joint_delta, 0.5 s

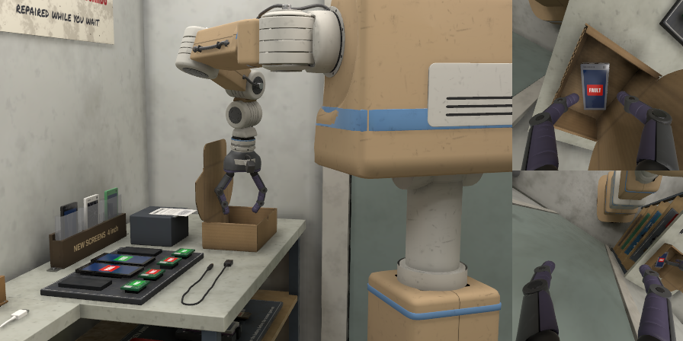R joints 160 17 -129 92 -84 64 55, 334 -238 475, 0 0 -100, 0 100 0, 126, tips 0 -74 146, 0 74 147. L joints 91 23 -111 76 -67 0 56, 476 244 89, 11 1 -99, -3 100 1, 58, tips 0 38 146, 0 -36 146. Torso joints 612. Base. Camera -994 628 398, 95 -27 -14, -28 -96 0

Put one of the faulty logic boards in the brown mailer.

R500497498496499501496500 L509649491889449356874502t500501500i500498500
